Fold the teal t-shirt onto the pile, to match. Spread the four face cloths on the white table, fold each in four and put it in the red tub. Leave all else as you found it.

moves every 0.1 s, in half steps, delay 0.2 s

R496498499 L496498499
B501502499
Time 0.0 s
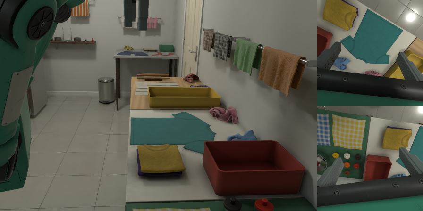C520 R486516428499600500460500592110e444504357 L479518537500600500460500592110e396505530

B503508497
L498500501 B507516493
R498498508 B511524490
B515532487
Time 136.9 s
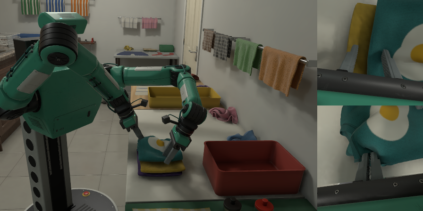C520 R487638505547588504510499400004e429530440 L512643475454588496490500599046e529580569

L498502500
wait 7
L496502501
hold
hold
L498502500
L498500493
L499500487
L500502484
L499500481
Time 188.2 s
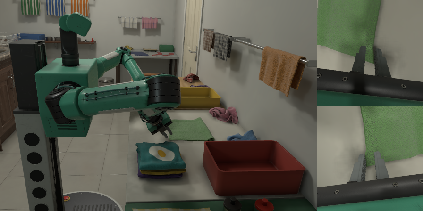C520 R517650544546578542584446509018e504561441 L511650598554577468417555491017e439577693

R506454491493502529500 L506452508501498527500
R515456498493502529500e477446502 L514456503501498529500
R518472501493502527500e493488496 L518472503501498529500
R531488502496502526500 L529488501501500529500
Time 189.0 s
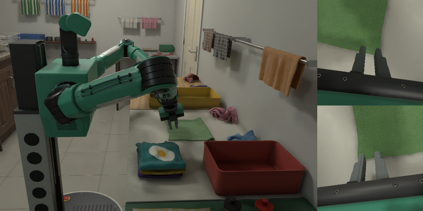C520 R526641543514593534598482511018e501551442 L520641601521593470402519490017e450565685

R570498510497500520500 L569498503501498521500e563500456
R558498509496500516500 L560498501500498516500e556500459
R544498507497500512500 L545496501501500513500
R522498503 L522496502
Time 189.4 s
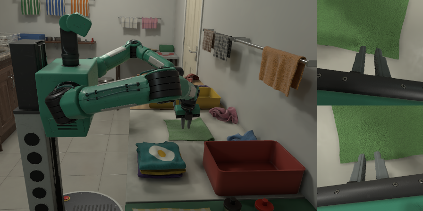C520 R541641546499595531599498511018e506560447 L535641601506595469401503489017e462565677

hold
R498496500500500500500
hold
hold
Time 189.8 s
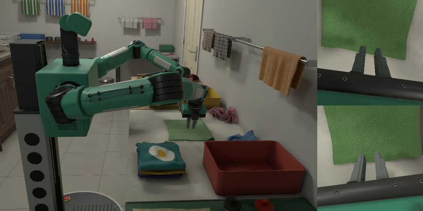C520 R544641546496595531599500511018e507562449 L538641602503595469401500490017e465565675

R499500498
hold
hold
R499498496 L500498500
hold
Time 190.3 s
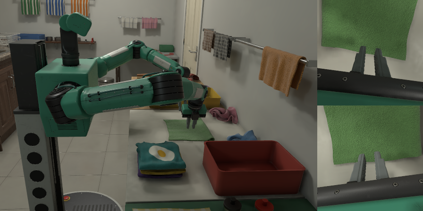C520 R544641546496595531599501511018e507562449 L538641602504595469401500490017e465565675

hold
hold
R484500498500500500514 L484500496500500500514
R469500498 L470500495
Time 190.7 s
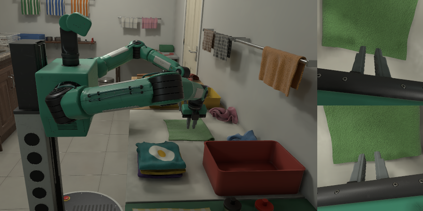C520 R544641546496595531599501511018e507562448 L538641602504595469401501490017e465565675

R455502497 L456502495
R448506495500502498500e492486492 L448506493
R446514494e493488494 L448514493
R448518495e495494495 L451518492
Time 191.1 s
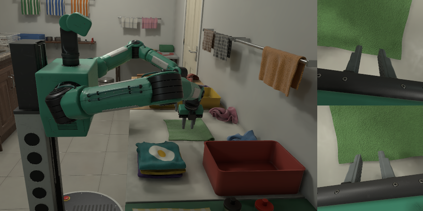C520 R537642545496595531599500511032e506560446 L532642601504595469401501490031e461565678

R456522495 L458522494500498502500
R462526496 L464526495e495502505
R470530496 L472532497e500504502
R476536496 L478536497e501512504
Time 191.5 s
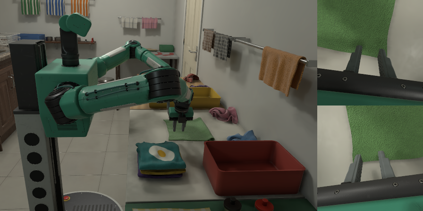C520 R527646545497595531599500510032e505558445 L522646600503595469401500489031e457566681

R484534498 L484534496
R488528499 L490526499
R494514499 L494514499
hold
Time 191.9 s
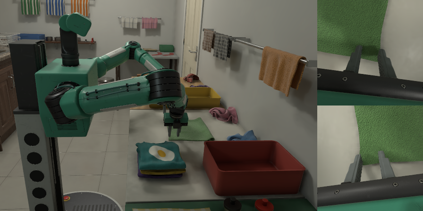C520 R523653544497595531599500510032e506561446 L518653599503595469401500489031e458568681

R499498498
hold
hold
R498500500 L499500498
R498502500 L499502498
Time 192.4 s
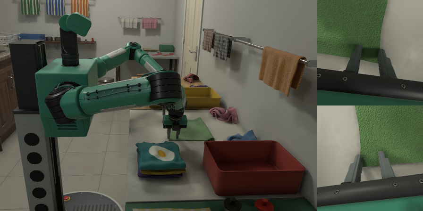C520 R523655544497595531599500510032e506561446 L518655599503595469401500489031e458569681

R498504501 L499504498
R498506501 L499504498
L499504498
L499504498
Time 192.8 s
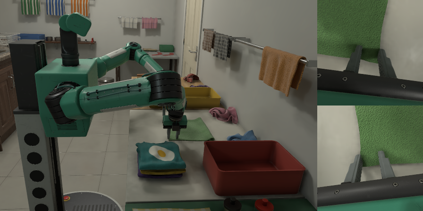C520 R523655544497595531599500510032e506561446 L518655599503595469401500489031e458569681

hold
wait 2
R498504500500500500493 L499504498500500500493
hold
R498504500500500502493
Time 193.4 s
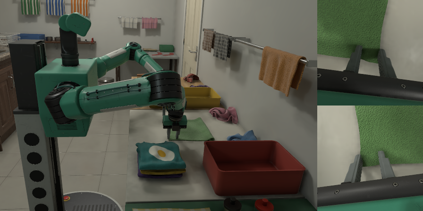C520 R523655545497595531599499510025e506561447 L518655599503595469401500489030e458569681

L498504500500500500493
R498504500500500500493
L498504500500500500493
R498504500500500500496
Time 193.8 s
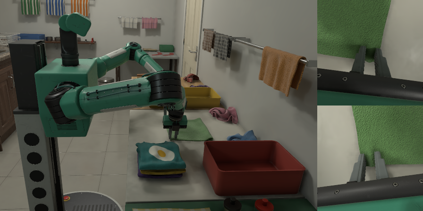C520 R523655545497595531599500510011e506561447 L518655599504595469401500489018e458569681

L498504500500500502496
R496504499500500502497
L496506499500500500497
hold
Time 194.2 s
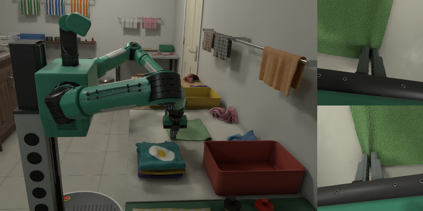C520 R523655545497595531599500510003e506561447 L518655599503595469401500489006e458569681

L496504499
hold
R499506498500500500504
L498504500501500502504
R497504497
L498506500500500500500
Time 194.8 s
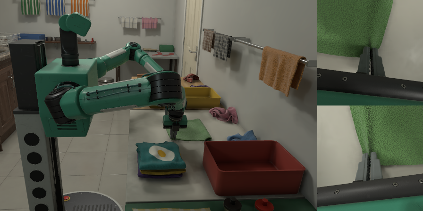C520 R523655545497595531599500510004e506561446 L518655599504595469401500489004e458569681

hold
R498506500
hold
hold
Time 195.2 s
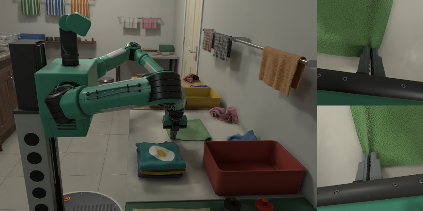C520 R523655545497595531599500510004e506561446 L518655599504595469401501489004e458569681

R502492499499500498500 L502492499
R508476500499500496500 L506474500501500496500
R516454502501500494500 L512454501502500492500
R520438501502500492500 L516440502502500490500
R525432500501498488500 L523430500502500490500
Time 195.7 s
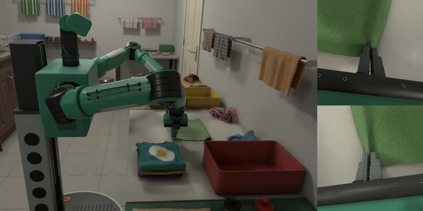C520 R525651545499595531599497510004e505559446 L520651599506595470401503489004e457568681

R531430502501498488500 L529428501502500490500e495470495
R534430503501500488500 L532430502501500488500e496470493
R536430503501500488500 L534430503501500488500
R536434503501500488500e489474503 L536432503501500488500
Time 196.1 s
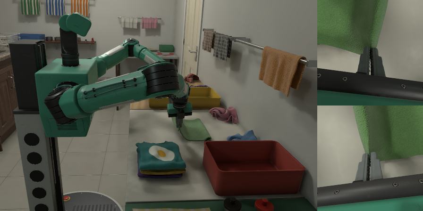C520 R532636546507594532599489511004e502553444 L526636600513595471401511489004e455562681

R540432504503500488500e491476504 L541432502499500487500
R542434505503500488500e493482504 L543434503499500487500
R547436504503500488500e495488503 L545436503499500487500
R547438504503498488500e497490505 L547438504499500487500
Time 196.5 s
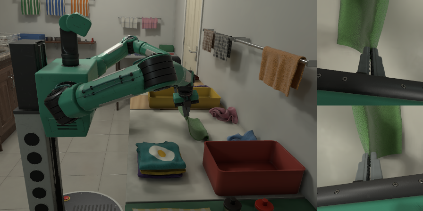C520 R541622547515593533598481511004e500547444 L535622601521593470402519490004e455557679

R548438504503498488500e498490508 L551438503499500487500
R550442505505500489500e501494511 L553442503499500487500
R554444506505500489500 L553444503499500487500
R556446506503500486500 L555446504499500489500
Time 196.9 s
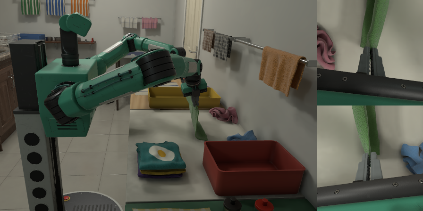C520 R551609548521591536596473511004e499545446 L546609602529591470404527490004e457554677

R556450506503500488500 L559448505499500489500
R558452507505500489500 L561452505499502487500
R561456505505498489500 L561456505499502487500
R561460503505498489500 L561460505499500489500e528494472
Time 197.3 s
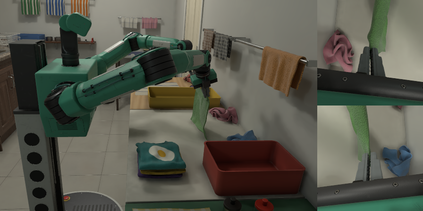C520 R564598550528588538593466510004e500545449 L559598603536588468407534490004e461553672

R557464504504500491500 L557464504499500489500
R547472504502500490500 L547470504501500490500
R532480504502500492500 L532478502500500494500
R516488502 L516488500499500496500
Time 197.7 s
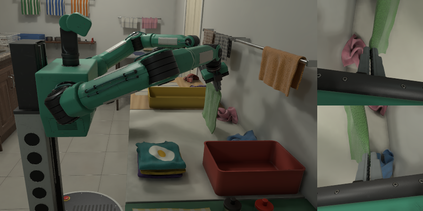C520 R576591551533585540591460510004e502546453 L571591604541585468409540490003e466552667

hold
R499496498
hold
hold
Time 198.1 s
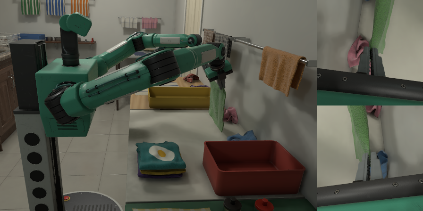C520 R579590551535584541590458510004e503546455 L573590605543584467410542490003e467552666

hold
hold
hold
hold
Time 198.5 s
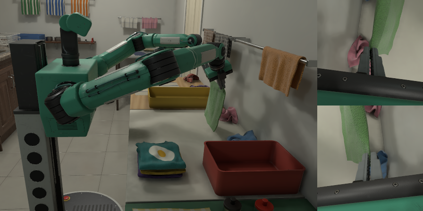C520 R579590551535584541590458510004e503546455 L573590605543584467410542490003e467552666

hold
hold
hold
hold
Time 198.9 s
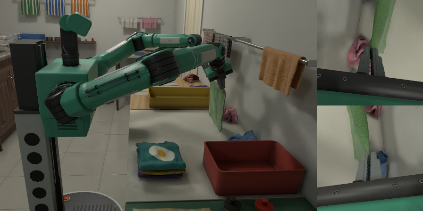C520 R579590551535584541590458510004e503546455 L573590605543584467410542490003e467552666

hold
hold
hold
hold
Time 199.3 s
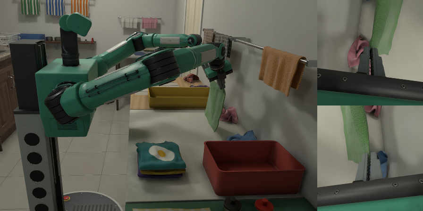C520 R579590551535584541590458510004e503546455 L573590605543584467410542490003e467552666

hold
hold
hold
hold
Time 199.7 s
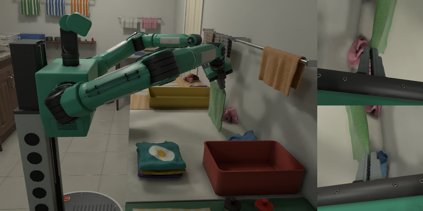C520 R579590551535584541590458510004e503546455 L573590605543584467410542490003e467552666

hold
hold
hold
hold
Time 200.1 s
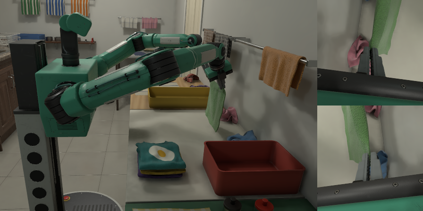C520 R579590551535584541590458510004e503546455 L573590605543584467410542490003e467552666

hold
hold
hold
hold
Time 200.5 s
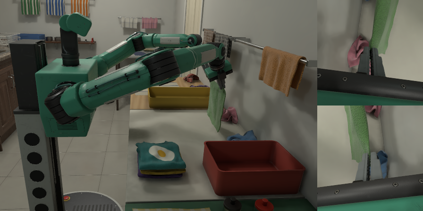C520 R579590551535584541590458510004e503546455 L573590605543584467410542490003e467552666

hold
hold
hold
hold
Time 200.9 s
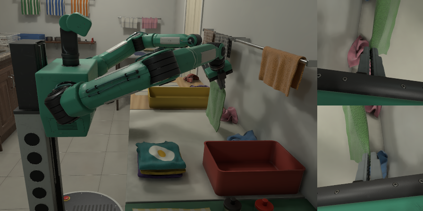C520 R579590551535584541590458510004e503546455 L573590605543584467410542490003e467552666

hold
hold
hold
hold
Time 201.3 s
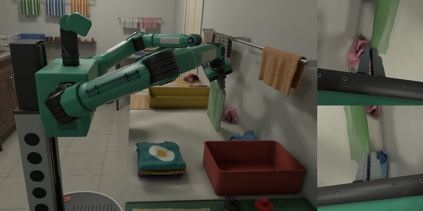C520 R579590551535584541590458510004e503546455 L573590605543584467410542490003e467552666

R436522492e482486465 L434520493
R372552484502500499500e464476429 L369550487
R334582478502500500500e463482427 L332580486500502500500
R334608478499500504500e473492446 L333606484499502504500
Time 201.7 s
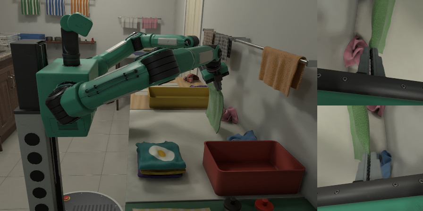C520 R567596550535584542590457509004e499543447 L561596603543584468410542490003e459552674

R352634483499500506500e489502470 L351630485499500506500
R368644485498498508500e502512490 L367642487499500506500
R386640485498498508500 L386640487499502506500
R406630488500500506500 L405632490500502506500e487546519
